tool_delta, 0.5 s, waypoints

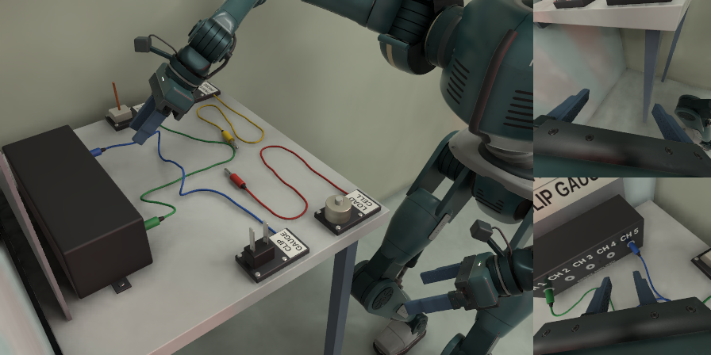R -237 491 750, -66 71 -24, -31 3 95, 38. L 256 676 529, -79 57 21, 48 36 80, 110. Base. Camera 1452, -1 63 78, 100 1 0

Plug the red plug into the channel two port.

R384422433449500546500 L500500500 B500500500
